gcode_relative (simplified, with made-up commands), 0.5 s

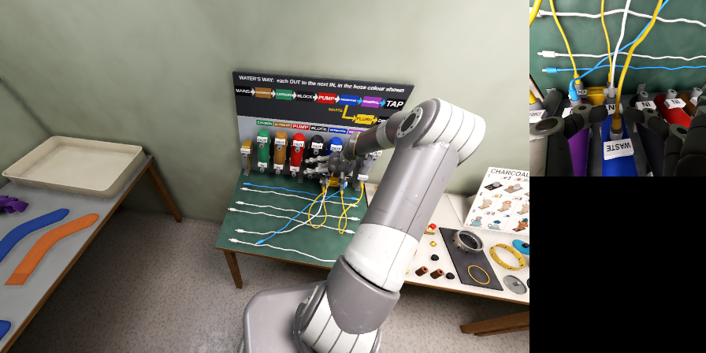R 661 -264 955, 35 6 -94, 31 94 17, 25, tips 0 -27 158, 30 125 156, 0 21 160, -30 126 156. Base. Head -8 48. Camera 17 146 1711, 66 -9 -74, -14 -99 0

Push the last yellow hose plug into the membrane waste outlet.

G91 G1 X0.0 Y0.0 Z0.0 A0.0 B0.0 C0.0 S12.8
M100 (thumb) 0.0 8.1 -0.1
M100 (index) 0.0 -1.7 0.6
M100 (middle) 0.0 -6.3 0.1
M100 (ring) 0.0 -0.9 0.9
M100 (base) -0.3 0.0 0.0
